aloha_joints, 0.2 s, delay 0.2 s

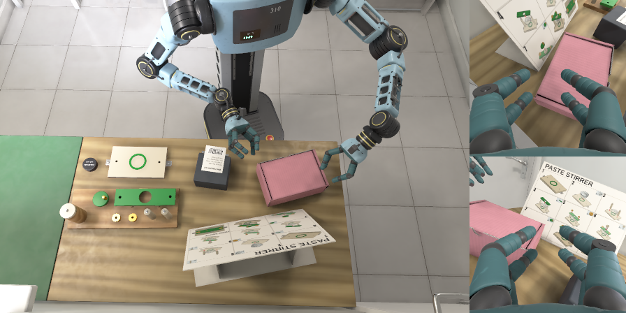R joints -21 36 -34 130 -67 -38 153, 446 -138 136, 99 14 -7, 16 -93 34, 29, tips 19 -23 131, 19 23 131, -19 23 131, -19 -23 131. L joints 62 42 -67 80 107 -50 39, 601 94 156, 27 -74 -61, -94 -35 0, 39, tips 19 25 131, 19 -31 131, -19 -30 131, -19 28 131. Torso joints 688. Base. Camera 843 -312 1136, -36 11 -93, 29 96 0
[1.085, 0.740, -1.166, 1.389, 1.871, -0.879, 0.683, 0.35, 0.019, 0.025, 0.131, 0.019, -0.031, 0.131, -0.019, -0.030, 0.131, -0.019, 0.028, 0.131, -0.366, 0.627, -0.586, 2.268, -1.165, -0.667, 2.665, 0.26, 0.019, -0.023, 0.131, 0.019, 0.023, 0.131, -0.019, 0.023, 0.131, -0.019, -0.023, 0.131, 0.688, 0.000, 0.000, 0.000]

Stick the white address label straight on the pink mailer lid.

[1.082, 0.749, -1.163, 1.396, 1.875, -0.880, 0.679, 0.23, 0.019, 0.018, 0.131, 0.019, -0.023, 0.131, -0.019, -0.022, 0.131, -0.019, 0.020, 0.131, -0.365, 0.622, -0.593, 2.271, -1.166, -0.672, 2.655, 0.26, 0.019, -0.023, 0.131, 0.019, 0.023, 0.131, -0.019, 0.023, 0.131, -0.019, -0.023, 0.131, 0.688, -0.004, 0.021, -0.042]
